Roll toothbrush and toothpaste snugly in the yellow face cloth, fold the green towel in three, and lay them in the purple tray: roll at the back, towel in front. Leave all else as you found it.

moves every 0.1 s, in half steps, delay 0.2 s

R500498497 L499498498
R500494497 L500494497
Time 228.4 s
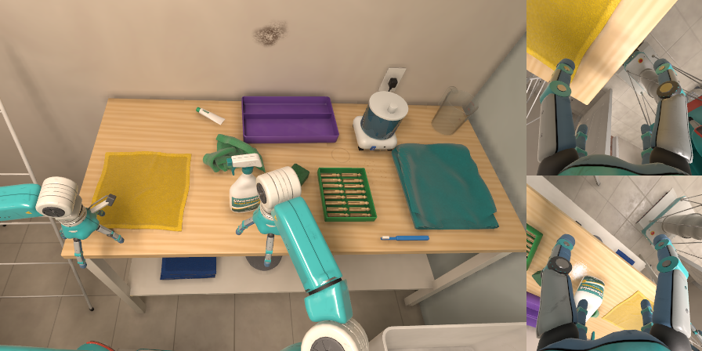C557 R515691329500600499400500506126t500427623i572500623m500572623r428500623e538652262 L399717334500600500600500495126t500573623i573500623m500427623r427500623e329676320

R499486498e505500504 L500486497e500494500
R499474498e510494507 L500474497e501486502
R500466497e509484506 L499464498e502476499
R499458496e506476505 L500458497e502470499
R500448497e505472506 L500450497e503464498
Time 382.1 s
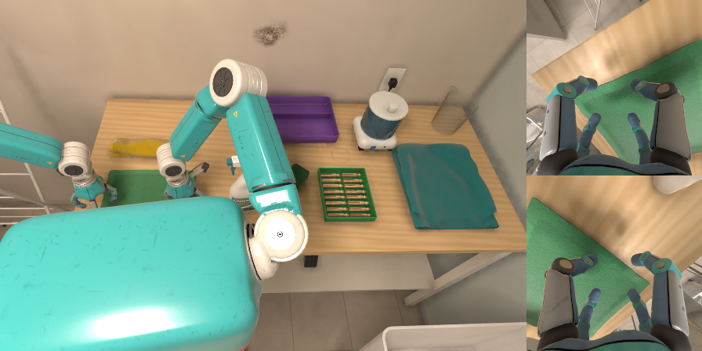C557 R454733374507600500493501400065t500461623i539500623m500539623r462500624e493621380 L388733372494600499468499595064t500539623i539500623m500461623r462500623e341631351

R498492547507470500500 L498494544507536502500
R498492547507470500500 L500494546507536502500
R498494547506468498500 L501492547507536502500
R498494547506468498500 L500492546507534502500
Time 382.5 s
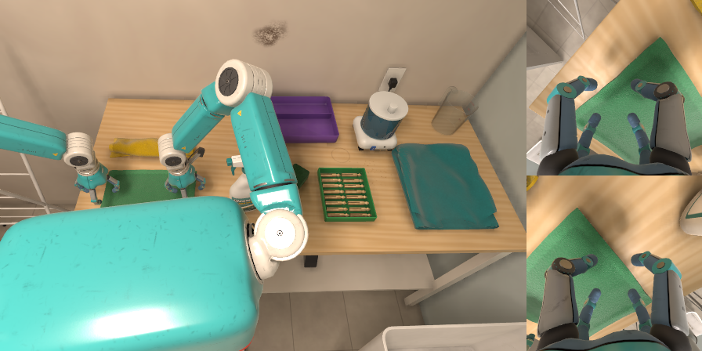C557 R454732385506600507516506401065t500461623i539500623m500539623r462500624e496622381 L387732382493600506495494600064t500539623i539500623m500461623r462500623e344631352

R498494547507470500500 L500494546505534504500
R498492547507470500500 L500494546505536504500
R498494547507468500500 L500494546507536502500
R498494547507468500500 L500492546507536502500
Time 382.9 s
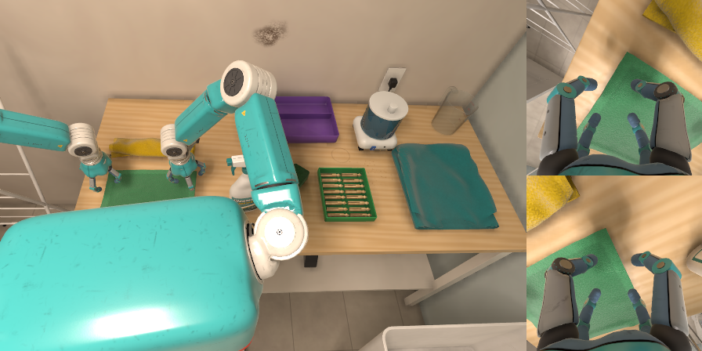C557 R453732396505599513538510408065t500461623i539500623m500539623r462500624e498624383 L387731393493599512521490597064t500539623i539500623m500461623r462500623e345632354

R498494547506470498500 L500492546507536502500
R498492547506470498500 L500492546506536501500
R500494546507470500500 L500494546506534501500
R498494544507472500500 L500494543507532502500
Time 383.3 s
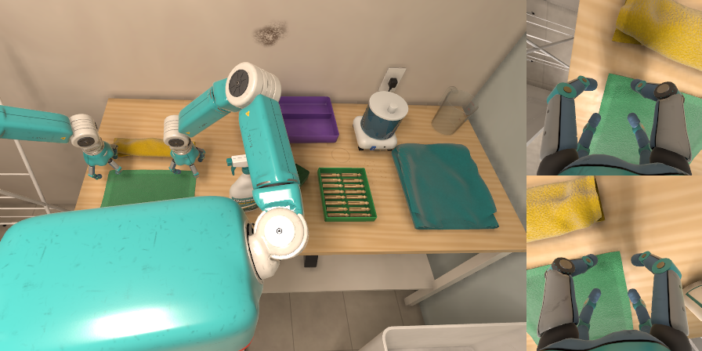C557 R453731407503598518559513420065t500461623i539500623m500539623r462500624e501627384 L387730403495598518547486587064t500539623i539500623m500461623r462500623e346634355

R497494532504478499500 L500494533507526502500
R499494521503484500500 L500494520504518502500
R500496510 L499496508501510502500
Le503498500
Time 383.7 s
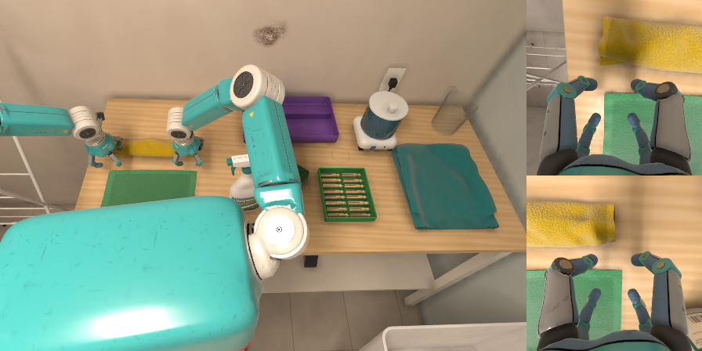C557 R452730415500598522572515432065t500461623i539500623m500539623r462500624e503629385 L387730411498598522564484576064t500539623i539500623m500461623r462500623e347637355

hold
hold
hold
hold
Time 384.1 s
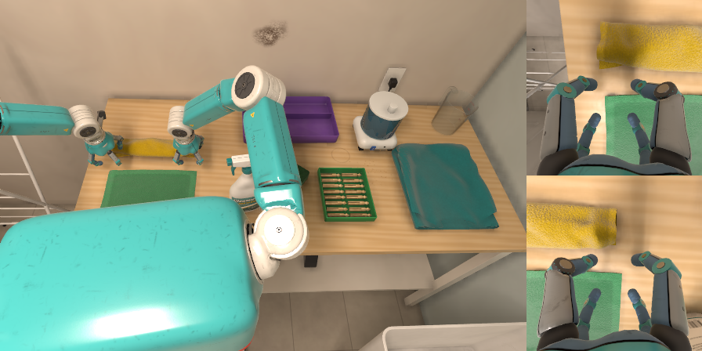C557 R452730416498598522574516435065t500461623i539500623m500539623r462500624e504630385 L387730413498597523567484573064t500539623i539500623m500461623r462500623e348637356

R492508493502500499500 L506508498502500499500
R483522491503500500500e470512498 L515522496
R476540488504502499500 L519540495503502500500
R473550488506502501500 L521550494506502501500
R479550489503502500500 L516550495506502501500
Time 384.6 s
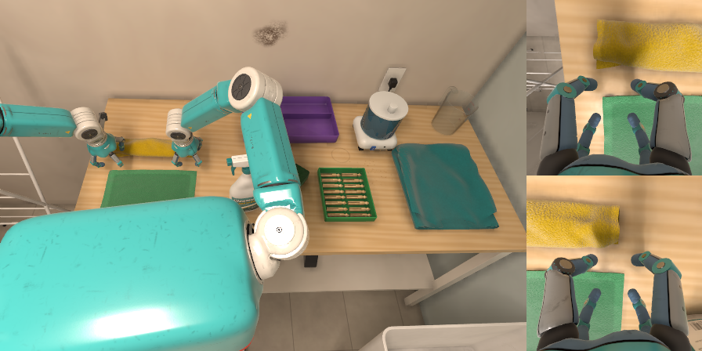C557 R450733415499597523574517435065t500461623i539500623m500539623r462500624e501631385 L389732413499597523567484573064t500539623i539500623m500461623r462500623e349639356

R489540496503502500500 L510540497
R496528498 L503528498
R499518498 L502518496
R500508497r499500500 L500508497r499500500
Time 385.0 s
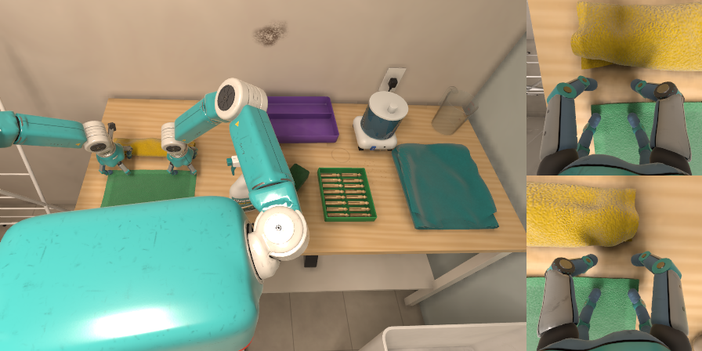C557 R446743414499597526573518434065t500461623i539500623m500539623r462500624e494639385 L392743412499597526568482571064t500539623i539500623m500461623r462500623e352645359

Rr499500500
Rr498500500 L499508498
Lr497500501
Rt500504500i496500500m500496501r503500500 Lt500496500i496500500m500503500r503500501
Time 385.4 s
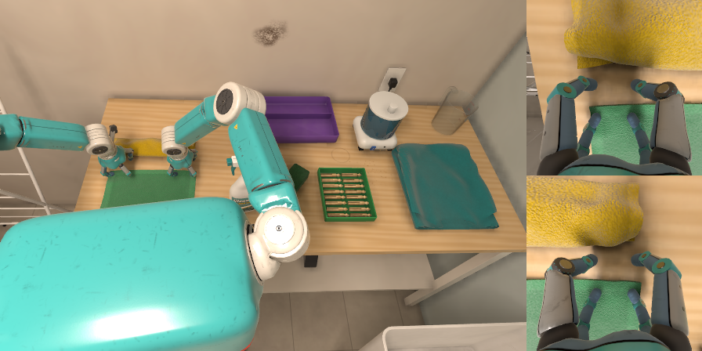C557 R446745414499597526573519434064t500461623i539500623m500538623r463500623e493640385 L392744412499596526568482571063t500539623i539500623m500462623r463500623e353647359

R500506497t500505500i495500500r504500501 Li495500500m500504501r504500501
Rt500505500i495500500m500496501 L500508497t500496500i495500500
R500506497t500505500i495500500m500496500r504500500 L499506496t500496500i495500500m500504500r504500500
R500506497t500505500i495500500m500495500r505500500 L499506496t500496500i495500500m500505500r504500500
R499508496t500505500i495500500r505500500 L500506497t500496500i495500500m500504500r504500500
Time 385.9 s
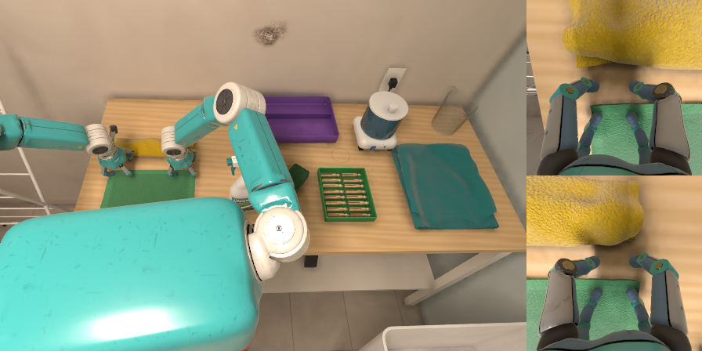C557 R446745413499597526573519434056t500466623i535500623m500534623r465500623e493640385 L392744412499597526568482571056t500535623i535500623m500465623r466500623e353647359

R499506496t500505500i495500500m500496501 L501506494t500496501i495500500m500504501r504500501
R499506496t500505500i495500500m500496501r504500501 L501506494t500496500i495500500m500504501r504500501
R499506496t500505500i495500500m500497501r504500501 L501506494t500495500i495500500m500504501r504500501
R499506496t500505500i495500500m500496501r504500501 L501506494t500495500i495500500m500504501r504500501
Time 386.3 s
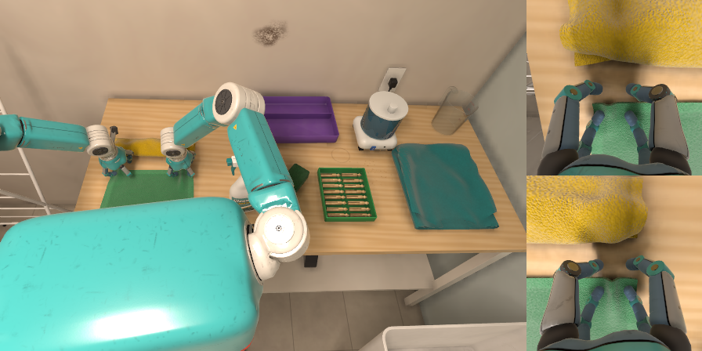C557 R445745413498597526573519434045t500471623i530500623m500530622r469500623e493640384 L393744411499597526568482571047t500530623i530500623m500470622r469500622e353647359

R499508496t500505500i495500500m500496500r505500500 L501506494t500495500i495500500m500504500r504500500
R499508496t500505500i495500500m500496500r505500500 L501508494t500495500i495500500m500504500r504500500
R499506496t500505500i495500500m500496501 L501508494t500495500i495500500m500504500r504500500
R501506494t500505500i495500500m500497501r504500501 L501506494t500495500i495500500m500504501r504500501
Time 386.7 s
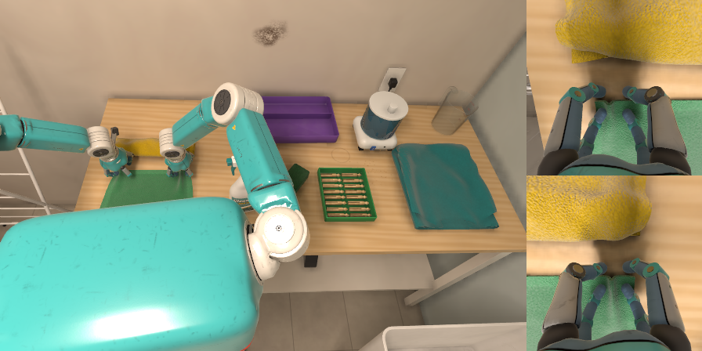C557 R444745412498597526573519434033t500477623i525500623m500524623r473500623e492640384 L394744410499597526568481571036t500525623i525500623m500476623r473500623e353646359

R501506494t500505500i494500500m500497501 L501506494t500495500i495500500m500503501r503500501
R501506494t500505500i494500500m500496501r504500501 L501506494t500495500i495500500m500503501r503500501
R501508494t500505500i494500500m500496501r504500501 L501506494t500495500i495500500m500504501r504500501
R501508494t500505500i494500500m500496501r504500501 L501508494t500495500i494500500m500504501r504500501
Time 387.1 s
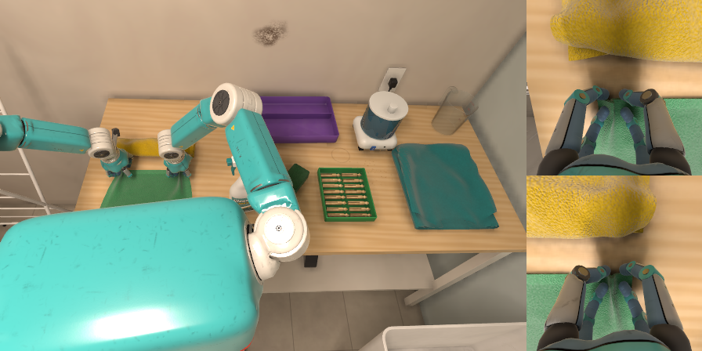C557 R443746411498597526573519434021t500484623i519500623m500518623r478500623e491641384 L395745410499596526568481571024t500518623i519500623m500481622r478500622e353646359

R501508494t500505499i494500499m500495500r504500500 L502508493t500495500i494500500m500505500r504500500
R501508494t500505500i494500499m500495500r505500500 L502508493t500495500i494500500m500501500r505500500
R501508494t500505500i494500500m500495500 L504508492t500495500i494500500r505500500e507500502
R501508494t500505500i495500500m500495500r499500500 Lt500494500i493500499
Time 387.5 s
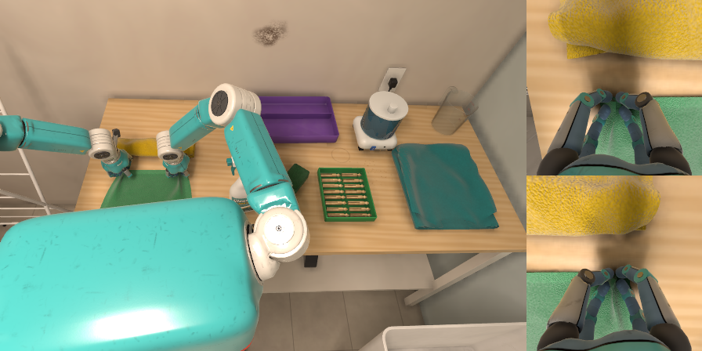C557 R443746410498596526573519434010t500490623i512500624m500513623r483500623e491641384 L395745409499596527568481571015t500512623i513500624m500484624r481500623e354646359

Rt500506499i494500499m500494499 L504508495t500494499i493500499r505500500
Rt500507499i491500501m500499499 Lt500493499i491500501r505500500
Rt500503498i490500500 Lt500493499i491500500r505500500
R502506496t500504498i489500498m500497499 L499506496t500493499i490500498r506500500
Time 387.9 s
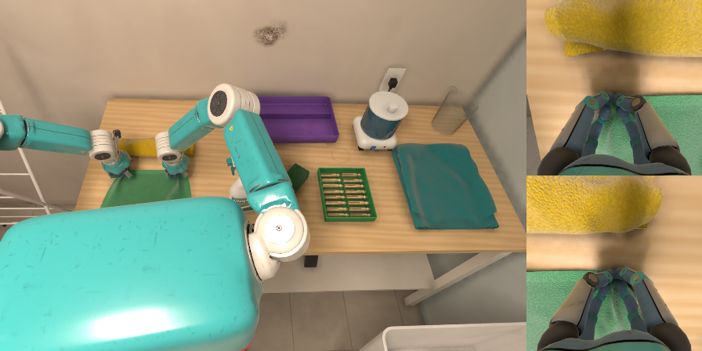C557 R442746410499596526573519434003t500493625i509500625m500510624r484500622e490641384 L396745408499596527568481571008t500507624i508500625m500485623r486500623e354646359

R501502494t500514491i477500485m500482490r514500493 L499504496r506500500
R501496494t500524483i464500470m500469478r527500483 L498498494r507500499
R501490494t500530476i457500457m500462467r534500474 L498492494t500488493i483500492m500509496r511500494
R501490494r529500476 L498492494t500477485i466500479m500524486r524500483
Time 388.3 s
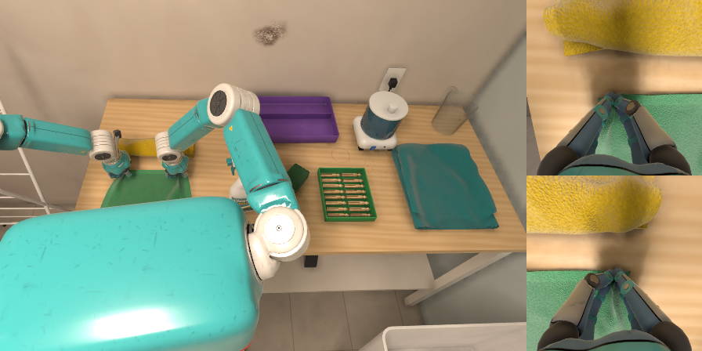C557 R442746410499596526573519434002t500494624i506500628m500510623r485500622e490640383 L396745408499596527568481571008t500505626i507500628m500484623r489500625e355645359

Ri459500459m500463468r527500478 Lt500469476i454500463m500534474r534500470
Lt500469474i452500457m500535471r535500467
L500496500
R500496500
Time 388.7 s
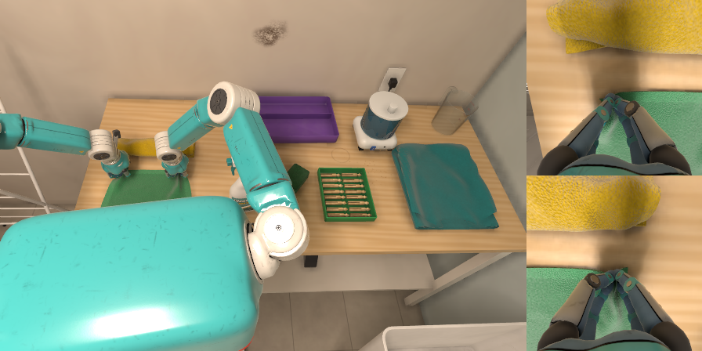C557 R442745409499597526573519434001t500495624i505500627m500510623r492500619e490639383 L396744407499597526568482571002t500502625i506500628m500487622r493500623e354644359

R502494499 L499496498
R505486494506500501500 L497488492506500501500
R512476486511500501500 L492476486512500506500
R518464474521500501500e502458493 L487462473520500510500
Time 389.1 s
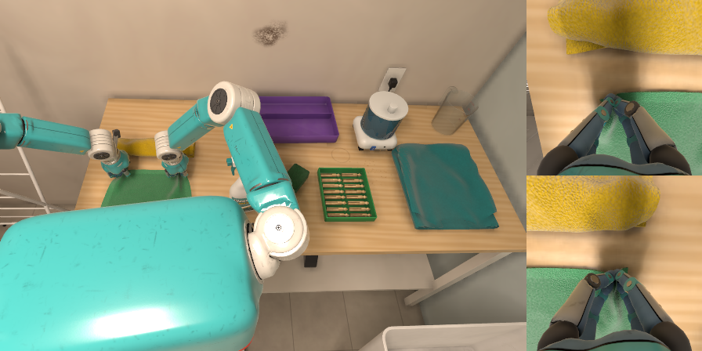C557 R442745409499597526573519434001t500495624i505500627m500510623r492500619e490639383 L396744407499597526568482571001t500502624i505500628m500488622r493500623e354644359

R521458461530500502500e505460494 L487456460528498514500
R517462449534500504500 L490462447532498516500
R513474442534500504500 L492474440534498514500
R510492437532500503500 L493492438534498514500
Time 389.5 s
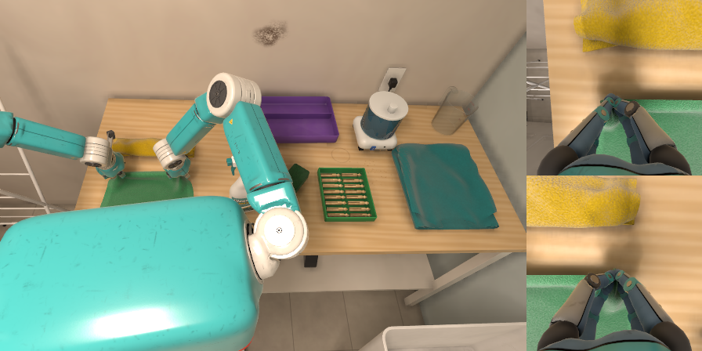C557 R445739405498593537573527437001t500495624i505500627m500510623r492500619e491631382 L394738404494593537569477569001t500502624i505500628m500488622r493500623e351638357

R508508438530500502500 L494506439529496515500e510536510
R508514448522500503500 L495512448521496511500e519540511
R509512466514502502500 L496512465513498507500e513532507
R508508481507502500500 L494508482506498505500e505520504
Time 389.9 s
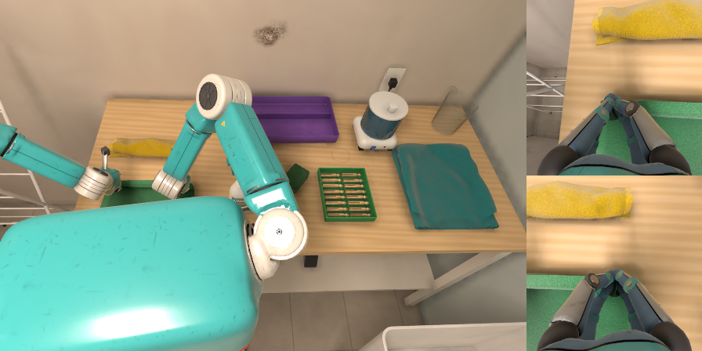C557 R446735392493580560572546448001t500495624i505500627m500509623r492500619e484632380 L393734390484579560571467562001t500502624i505500628m500488622r493500623e351641358

L492504493e504508502
hold
hold
hold
